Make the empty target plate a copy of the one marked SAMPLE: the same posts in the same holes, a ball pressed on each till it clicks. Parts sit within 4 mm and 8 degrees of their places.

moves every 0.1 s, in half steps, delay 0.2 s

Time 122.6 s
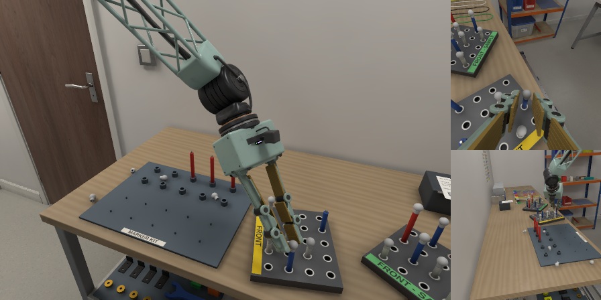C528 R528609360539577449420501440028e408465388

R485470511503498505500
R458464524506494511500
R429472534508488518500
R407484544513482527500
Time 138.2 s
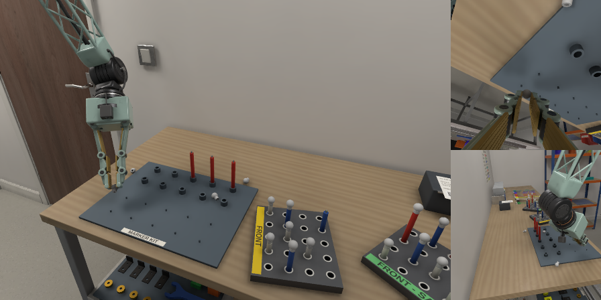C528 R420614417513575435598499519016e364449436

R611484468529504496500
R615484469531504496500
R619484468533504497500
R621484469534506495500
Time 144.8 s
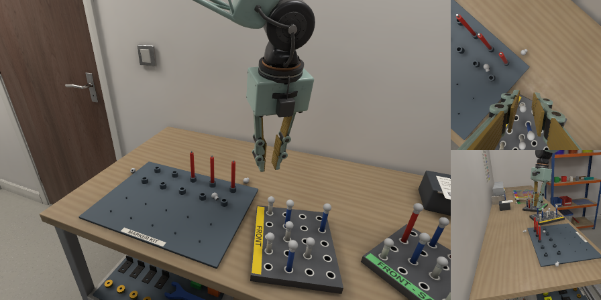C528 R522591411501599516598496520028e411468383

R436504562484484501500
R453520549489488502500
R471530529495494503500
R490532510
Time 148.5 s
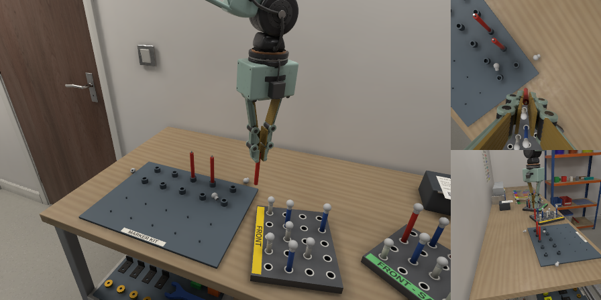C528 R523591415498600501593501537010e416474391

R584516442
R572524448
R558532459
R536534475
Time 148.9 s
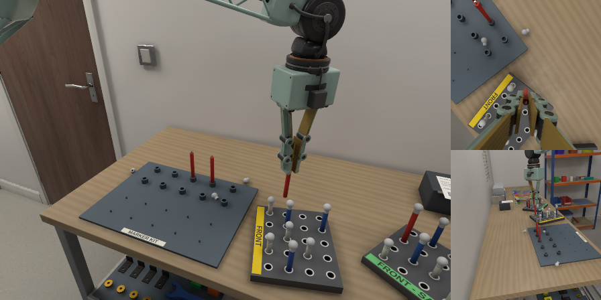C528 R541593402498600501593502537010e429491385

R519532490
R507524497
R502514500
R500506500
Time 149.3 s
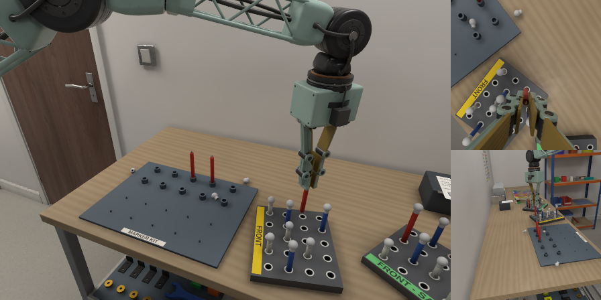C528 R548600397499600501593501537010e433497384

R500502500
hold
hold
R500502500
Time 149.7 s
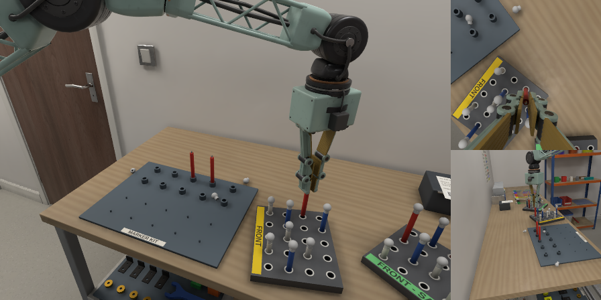C528 R548601397500600500593500537010e433497384

R500504500
R500508500
R500508500
R502510500
R502510500
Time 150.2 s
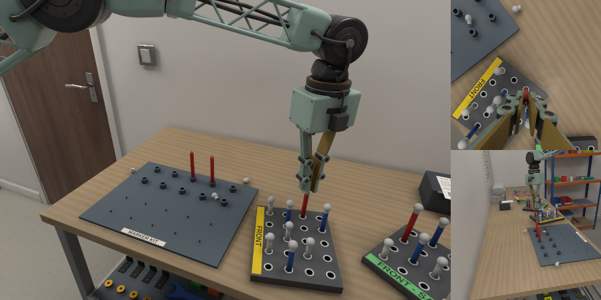C528 R548602397500600500593500537010e433497384

R500512500
R500510500
R500510500
R500512500
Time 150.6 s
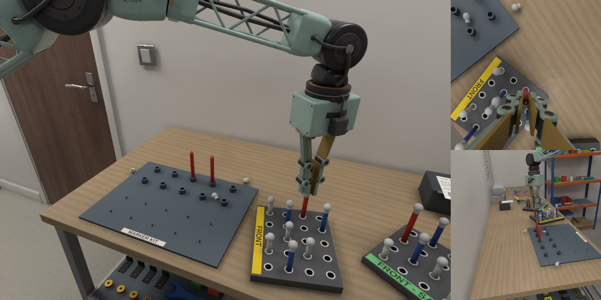C528 R548604397499600500593500537010e434498384

R500510500
hold
hold
R500500500500500500518
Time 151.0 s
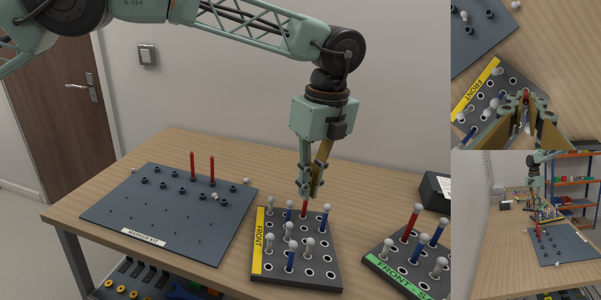C528 R549606397500600500593500537010e434498384

hold
hold
hold
R500494500
R500472500
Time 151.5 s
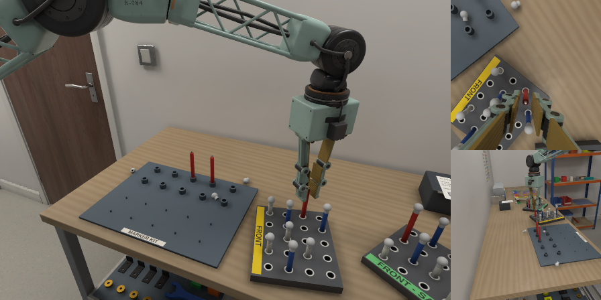C528 R549606397500600500593500537028e434498384

R496452501
R488444508
R473448519
R447460536
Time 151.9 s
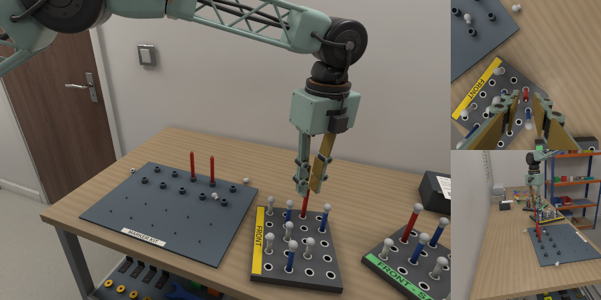C528 R548599397500600501593500537028e432495384

R424468547
R413478555
R408484558
R408490558500500502500
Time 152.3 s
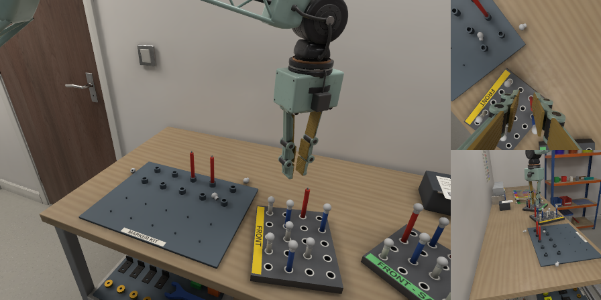C528 R538592404500600501593500537028e423482387

R408490558
R408494558
R407496560
R410500558
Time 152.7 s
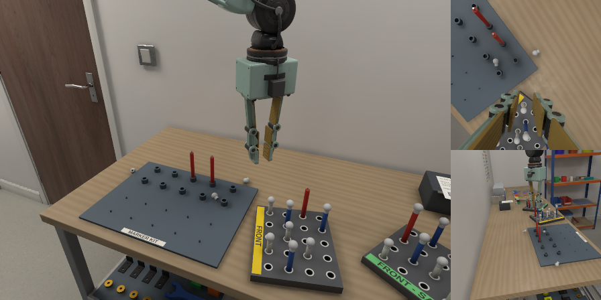C528 R515589419502600500593498537028e403462395

R412504557
R420512550
R434518543
R457526528
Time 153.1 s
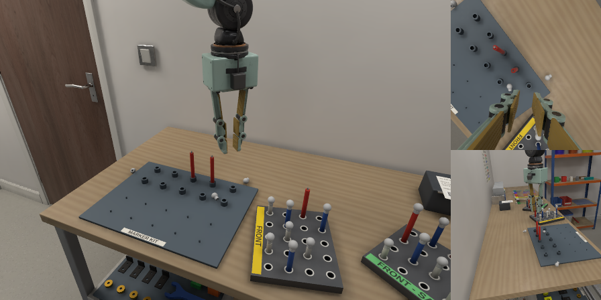C528 R495590431502600500593498537028e391453400

R478528516
R494524507
R500516502
R500508498
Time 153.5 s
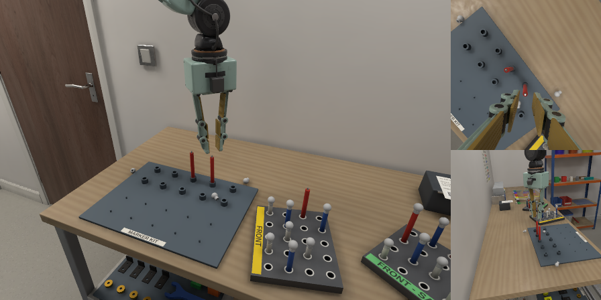C528 R486595437501600500593499537028e389452403

hold
hold
hold
R500512500
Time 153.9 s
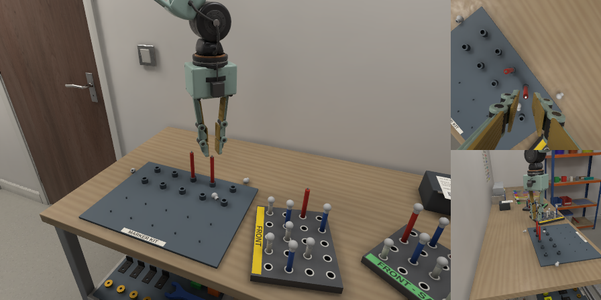C528 R486597437500600500593500537028e390453403

R500526500
R500534500
R500530500
R500524500
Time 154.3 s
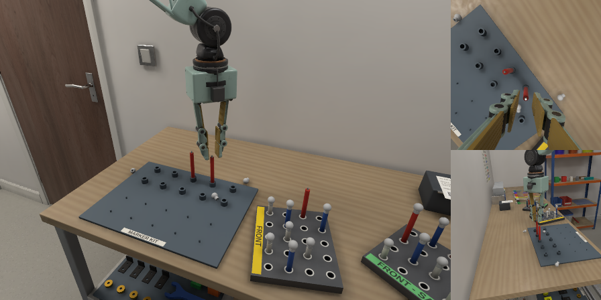C528 R486601437500600500593500537028e391454403

R500518500
R500510500
R500506500
hold
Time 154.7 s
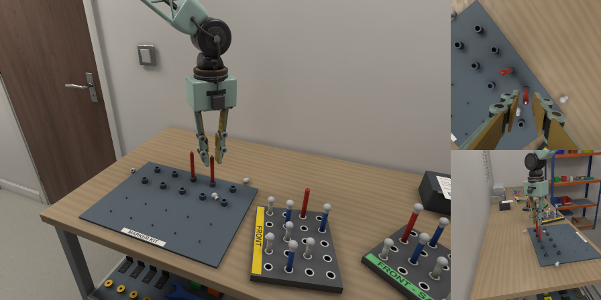C528 R486606437500600500593500537028e394456404

hold
R500500500500500500472
hold
hold
hold
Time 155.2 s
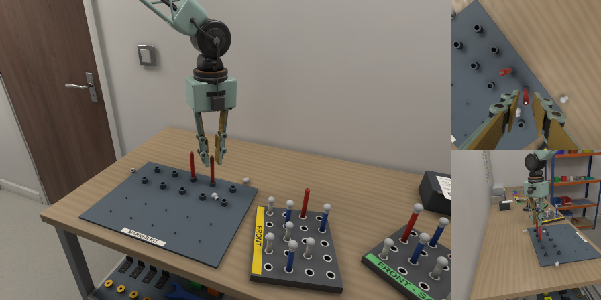C528 R486606437500600500593500537028e394456404

hold
hold
R500496500
R500474500
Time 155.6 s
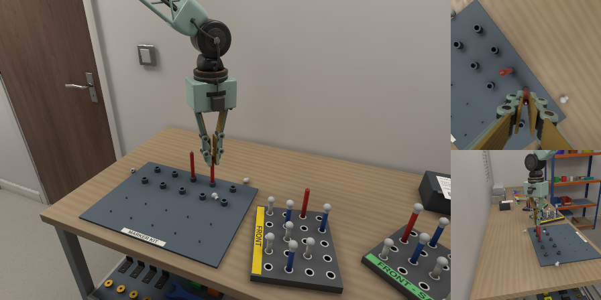C528 R486606437500600500593500537010e394456404

R502452498
R512444492
R532450484
R557462471
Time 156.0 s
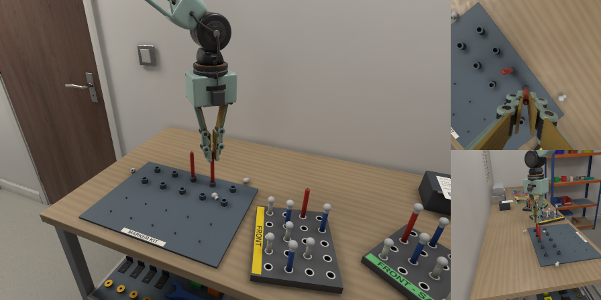C528 R487599437500600500593500537010e391453402

R580476460
R594490451
R597498449
R598502445
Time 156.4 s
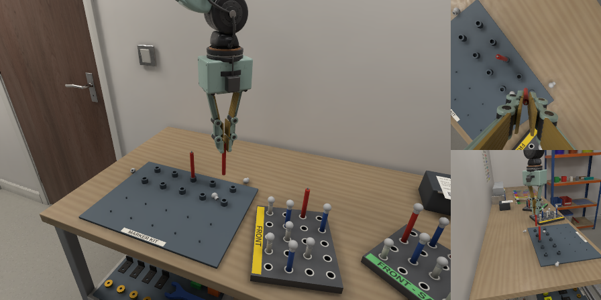C528 R500591430499600500593501537010e400460398

R595504440
R589504435
R584504430
R582502423
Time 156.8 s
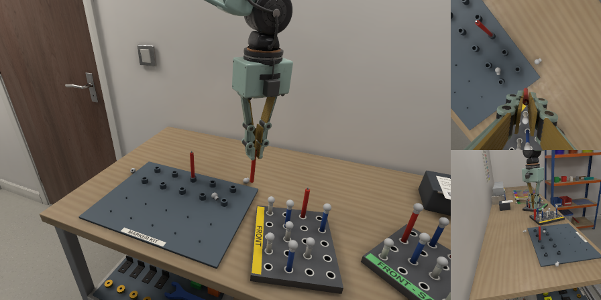C528 R518591419498600501593502537010e411469394

R577504418
R569504415
R564504411
R562508409
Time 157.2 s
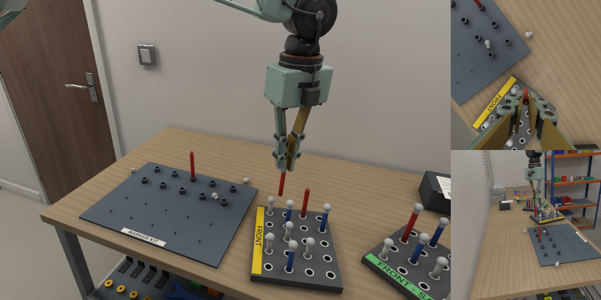C528 R536591403498600501593501537010e423482386

R560514409
R552524419
R542530435
R527534461
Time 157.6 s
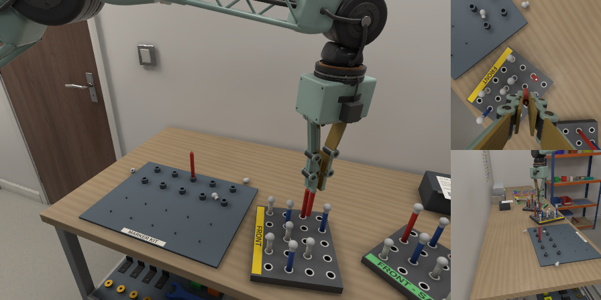C528 R551592381499600501593501537010e435500374

R514534481
R504526493
R500516498
R500506500
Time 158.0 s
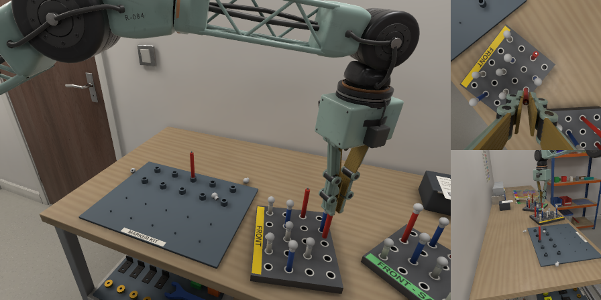C528 R556599374499600501593501537010e439506371

hold
hold
hold
R500504500
R500508500
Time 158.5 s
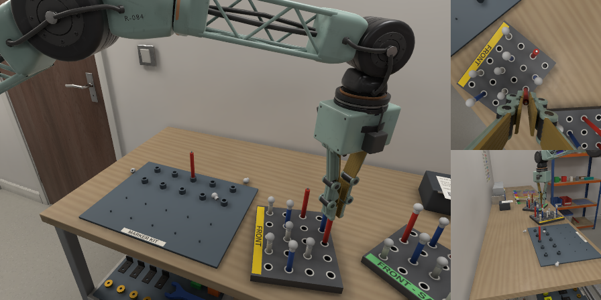C528 R556601374500600500593500537010e438505371

R500510500
R500510500
R500510500
R500510500
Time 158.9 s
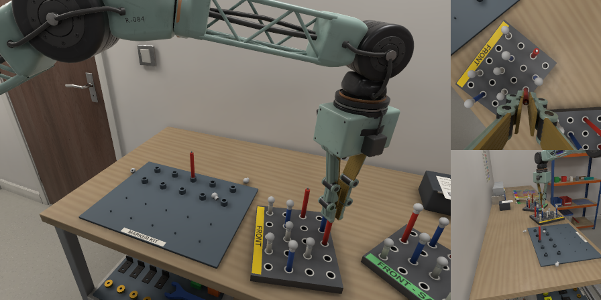C528 R556602374500600500593500537010e439506371

R500510500
R502510500
R502512500
R500510500
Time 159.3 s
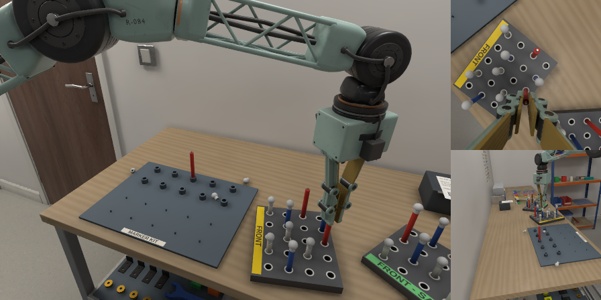C528 R556605374500600500593500537010e439506371

hold
hold
R500502500500500500518
hold
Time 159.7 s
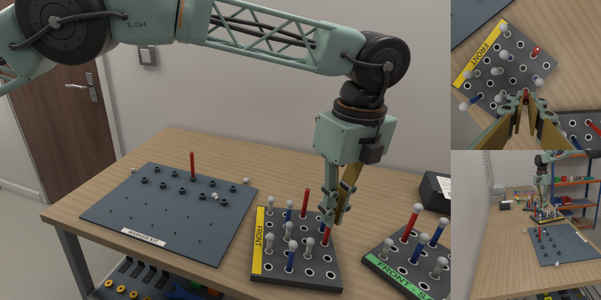C528 R556606374500600500593500537010e439507371

hold
hold
hold
hold
